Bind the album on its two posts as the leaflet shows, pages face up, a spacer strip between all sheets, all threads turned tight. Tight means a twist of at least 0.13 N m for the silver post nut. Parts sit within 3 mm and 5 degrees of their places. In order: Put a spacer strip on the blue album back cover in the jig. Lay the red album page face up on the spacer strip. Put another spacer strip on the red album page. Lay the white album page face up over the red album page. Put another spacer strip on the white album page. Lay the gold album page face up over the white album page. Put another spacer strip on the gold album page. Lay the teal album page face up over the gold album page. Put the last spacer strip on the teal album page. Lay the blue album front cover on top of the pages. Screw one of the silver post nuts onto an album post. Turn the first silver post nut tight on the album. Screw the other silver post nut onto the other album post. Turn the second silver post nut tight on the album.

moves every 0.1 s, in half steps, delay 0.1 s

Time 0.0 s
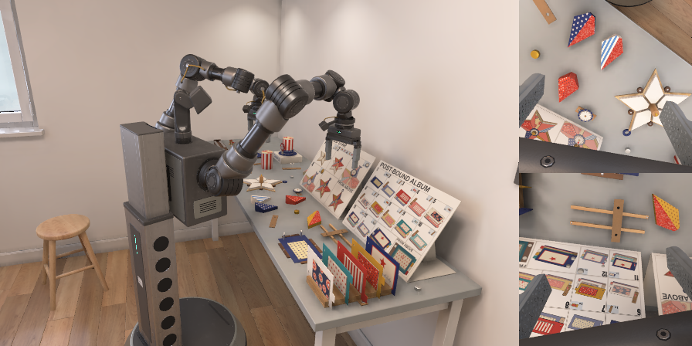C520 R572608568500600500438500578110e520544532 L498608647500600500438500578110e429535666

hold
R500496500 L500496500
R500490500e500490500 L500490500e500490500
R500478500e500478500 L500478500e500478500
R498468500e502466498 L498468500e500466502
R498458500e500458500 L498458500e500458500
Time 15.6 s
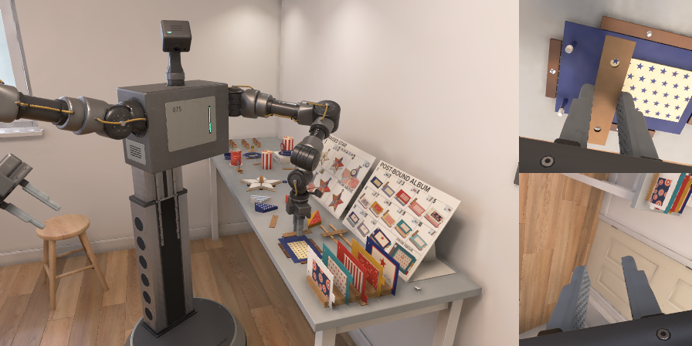C520 R400590414570569521543437565031e331540463 L536673560500600500530500405023e562574605

R547624499510496457500
R561614510508494460500e510618490
R571612518507494464500e517600492
R577604525505492466500
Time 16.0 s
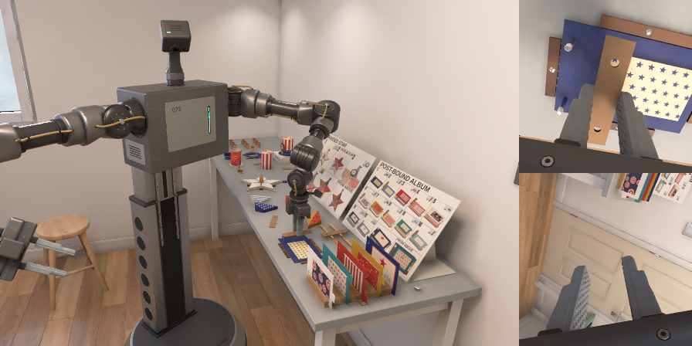C520 R408614413586544527520424561031e330569459 L535673560500600500530500405023e562574605

R586594531503492467500
R596588538503490467500
R601578545502490471500
R607572552502490471500
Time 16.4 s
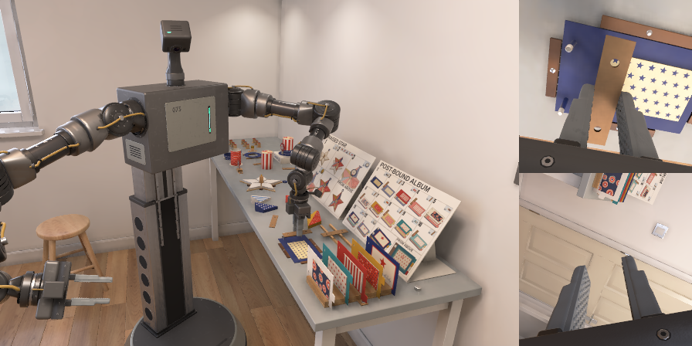C520 R424634419592522534498420559031e339589457 L535673560500600500530500405023e562574605

R608564559501490473500
R609556565501488473500 L500500502
R611542571497486476500
R609534576497486476500
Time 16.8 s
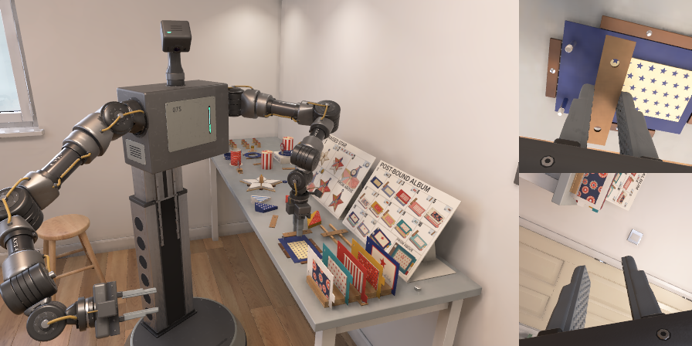C520 R446647430591504541477421558031e354607457 L536673560500600500530500405023e562574605

R610528579497486476500
R611524583497486476500
R608516586495486476500
R602508591495484476500
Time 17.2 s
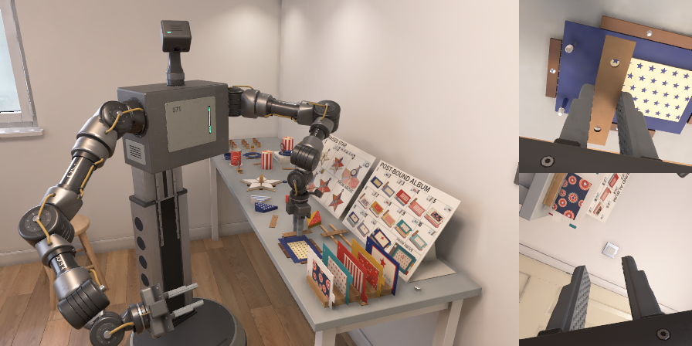C520 R468653446586490550459428556031e371618458 L536673560500600500530500405023e562574605

R599500596493484477500
R599494602493484477500
R597490605493484477500
R595488605493482477500
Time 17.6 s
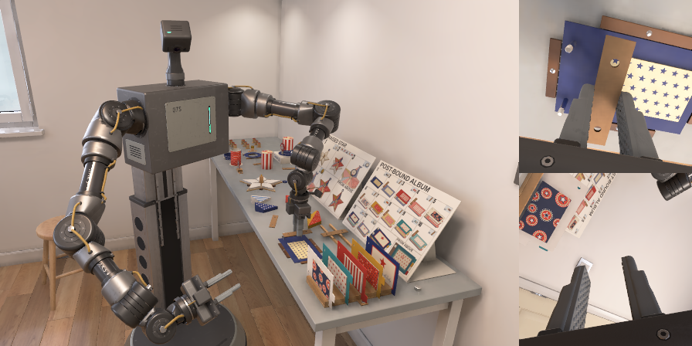C520 R488653464577479560442438553031e389625462 L536673560500600500530500405023e562574605

R589482606491482475500
R582476612489480476500
R575470617489480476500
R569466618489480476500
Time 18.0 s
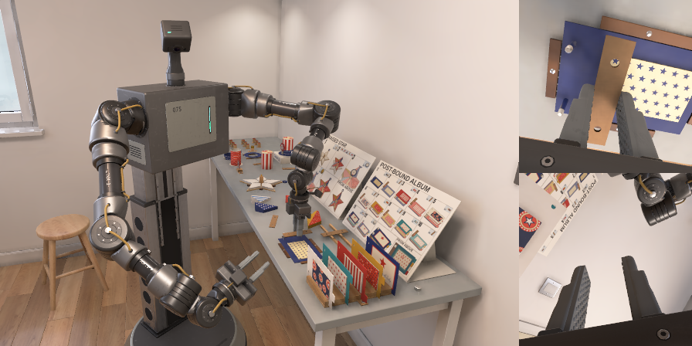C520 R506650485565471570426452548031e408627467 L536673560500600500530500405023e562574605

R567466619489480476500
R564468611489482476500
R551474590492486479500
R533482563495490487500
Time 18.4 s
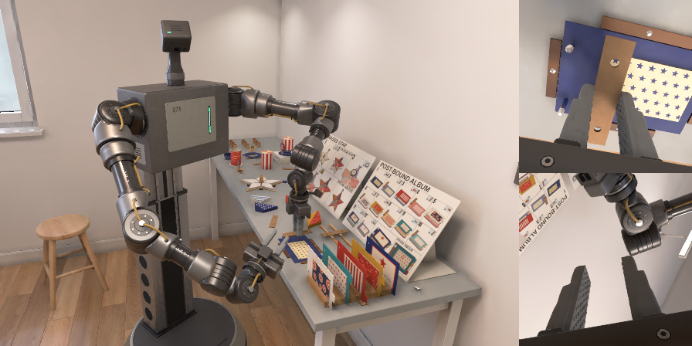C520 R519644508549466580414469540031e426625473 L536673560500600500530500405023e562574605

R517490531
R506496511498498498500
hold
R498500500500500500500
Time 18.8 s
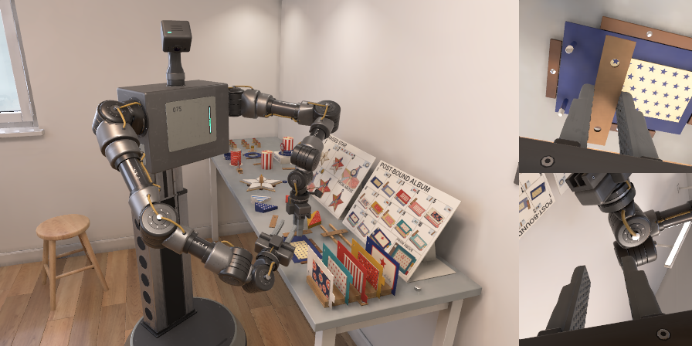C520 R524641516543466583410475537031e433624477 L536673560500600500530500405023e562574605

R498500500
hold
L497500507
L493502518
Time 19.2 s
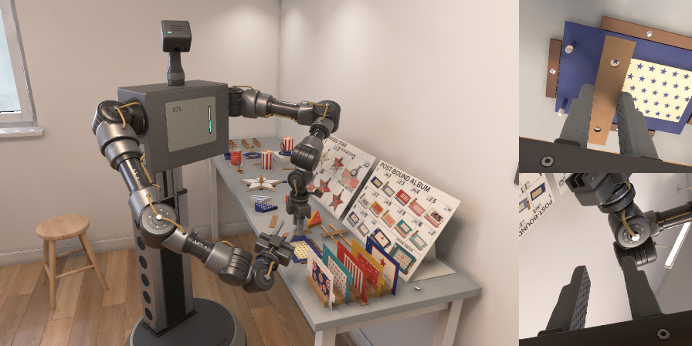C520 R524641516543466583410475537031e433624477 L536673560500600500530500405023e562574605

L486506533500498500500
L481508547
L483508546
L490510531
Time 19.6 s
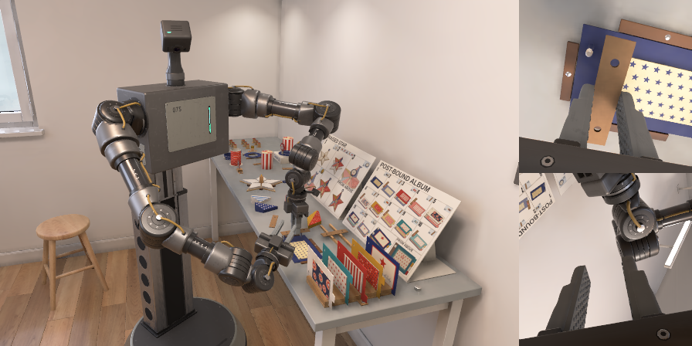C520 R524641516543466583410475537031e433624477 L533674565500600500531500405023e563575609

L495514513
L499516504
L500516500
L500514500
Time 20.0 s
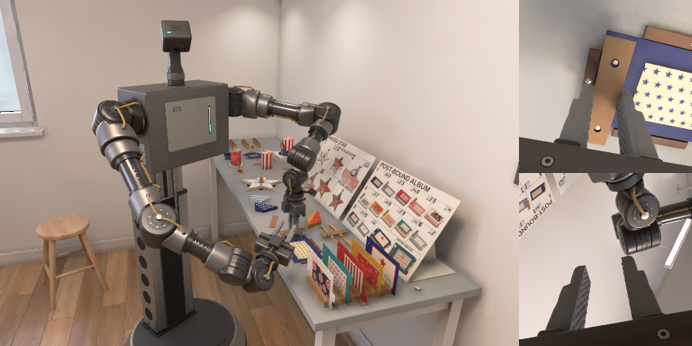C520 R524641516543466583410475537031e433624477 L532677570500600500531500405023e563577612

L498510500
L498506500
hold
hold
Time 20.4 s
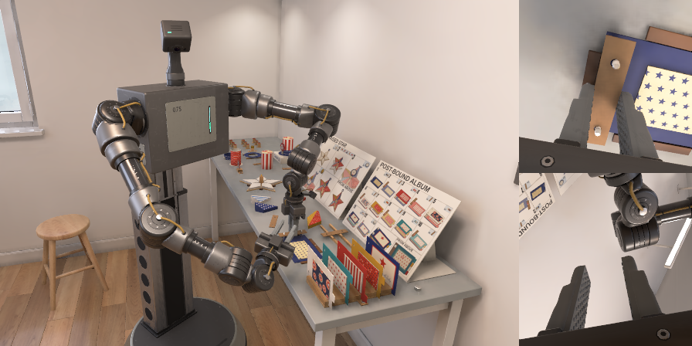C520 R524641516543466583410475537031e433624477 L532679570500600500531500405023e563579612

hold
L502510500
L502520500e496508493
L500524500
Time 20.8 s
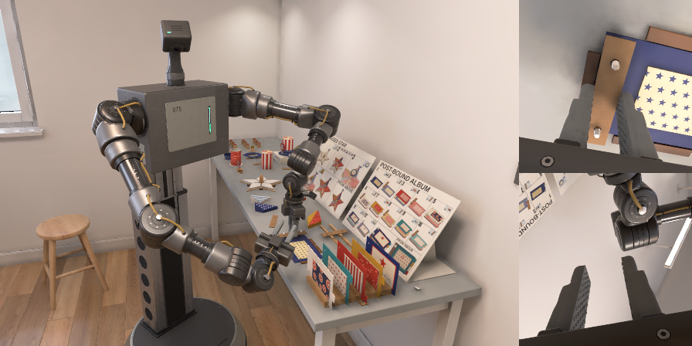C520 R524641516543466583410475537031e433624477 L532680570500600500531500405023e563579612

L500518500
hold
hold
hold
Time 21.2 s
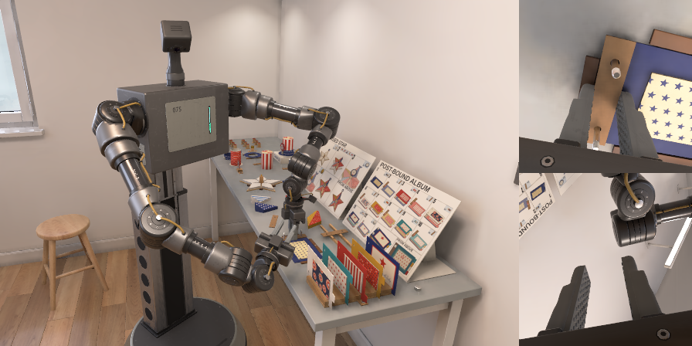C520 R524641516543466583410475537031e433624477 L532683570500600500531500405023e563581611

L500500500500500500510
L500500500500500500509
hold
hold
hold
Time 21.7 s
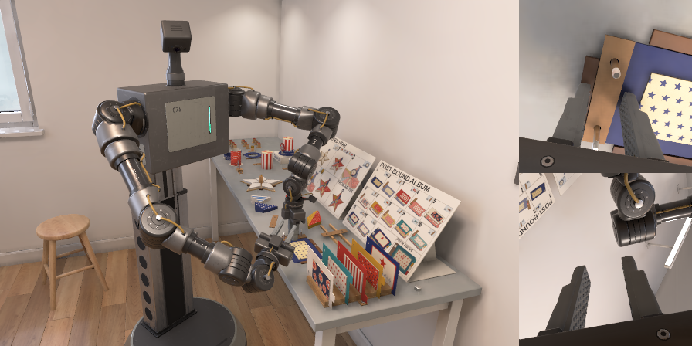C520 R524641516543466583410475537031e433624477 L532683570500600500531500405032e563581611

hold
L500492500
L500476498
L503448493500508500500
L507416484500522500500
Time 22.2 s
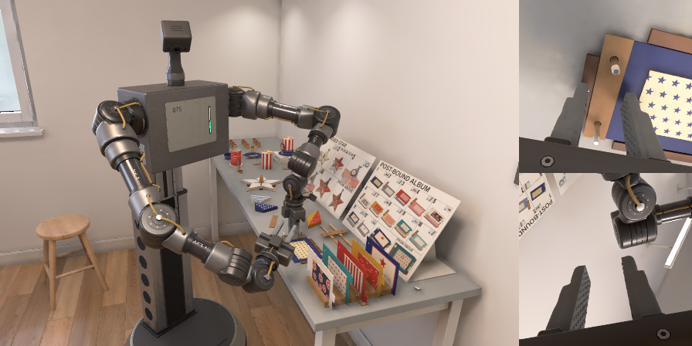C520 R524641516543466583410475537031e433624477 L532681569500600500530500405032e563580611

L516392468502542500500
L525382452502560500500
L537398431502572500500e488410460
L547426411502578502500
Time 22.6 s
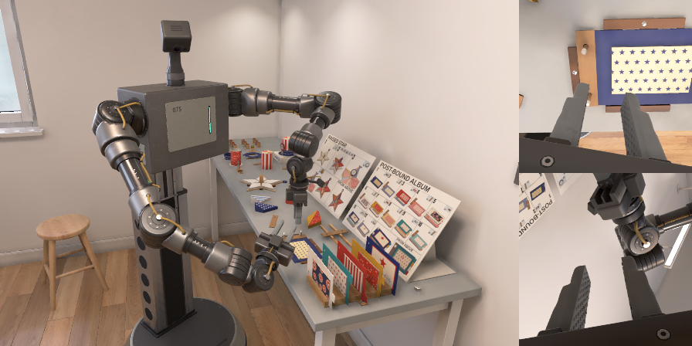C520 R524641516543466583410476537031e433624477 L536660563500600500499500400032e563566609

L558458392502578502500
L564478377502578500500
L570488371500576498500
L571492369500578498500
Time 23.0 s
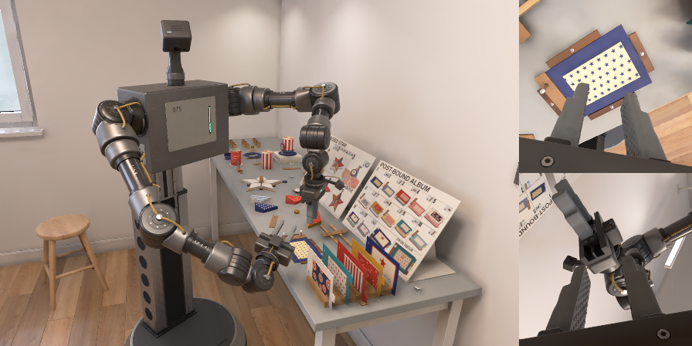C520 R524641516543466583410475537031e433624477 L547652541500600502449502414032e558556596

L570492373500576498500e424496381
L567494378500572498500
L559494392500564498500
L548496415500552498500
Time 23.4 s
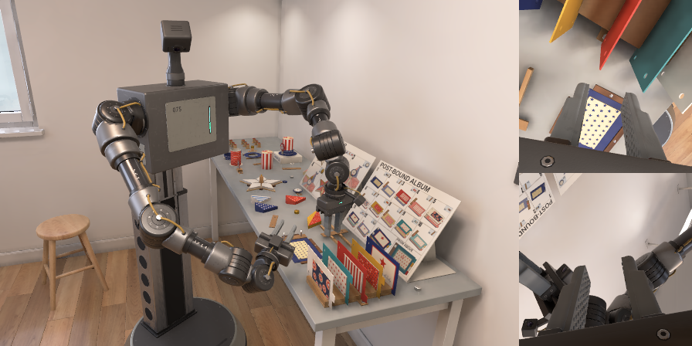C520 R524641516543466583410475537031e433624477 L560650517501600502414502449032e544555573

L533496440499536496500
L516498470497518496500
hold
hold
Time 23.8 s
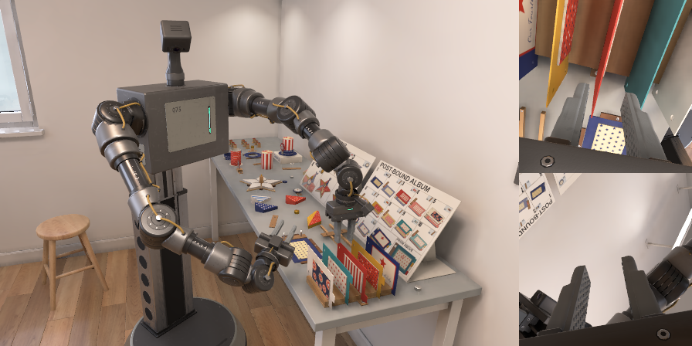C520 R524641516543466583410475537031e433624477 L565649506502600501405502468032e530563559

hold
L505508503
L505518505502502500500
L507534507
